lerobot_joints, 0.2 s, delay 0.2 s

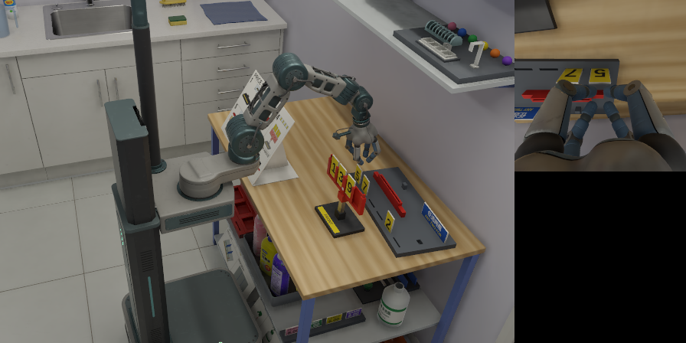R joints -5 13 24 98 0 45 -45, 678 -48 948, 21 -2 -98, 78 61 15, 24, tips 0 -22 157, 21 0 158, 0 22 157, -21 0 157. Torso joints 592. Base. Camera -338 -1370 2093, 32 73 -61, 93 -38 4
{"j1.pos": -4.9, "j2.pos": 12.9, "j3.pos": 24.2, "j4.pos": 98.4, "j5.pos": -0.5, "j6.pos": 45.0, "j7.pos": -45.0, "grip.pos": 15, "thumb_x.pos": 0.0, "thumb_y.pos": -21.7, "thumb_z.pos": 157.2, "index_x.pos": 21.1, "index_y.pos": 0.0, "index_z.pos": 157.5, "middle_x.pos": 0.0, "middle_y.pos": 21.8, "middle_z.pos": 157.5, "ring_x.pos": -21.0, "ring_y.pos": 0.0, "ring_z.pos": 157.0, "t1.pos": 592.1, "forward.pos": 0.0, "left.pos": 0.0, "turn_left.pos": 0.0}

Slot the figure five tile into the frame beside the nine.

{"j1.pos": -3.3, "j2.pos": 10.8, "j3.pos": 33.9, "j4.pos": 86.3, "j5.pos": -0.3, "j6.pos": 57.7, "j7.pos": -44.4, "grip.pos": 15, "thumb_x.pos": 0.0, "thumb_y.pos": -21.9, "thumb_z.pos": 157.9, "index_x.pos": 21.0, "index_y.pos": 0.0, "index_z.pos": 157.6, "middle_x.pos": 0.0, "middle_y.pos": 21.9, "middle_z.pos": 157.5, "ring_x.pos": -21.1, "ring_y.pos": 0.0, "ring_z.pos": 157.0, "t1.pos": 592.1, "forward.pos": 0.0, "left.pos": 0.0, "turn_left.pos": 0.0}
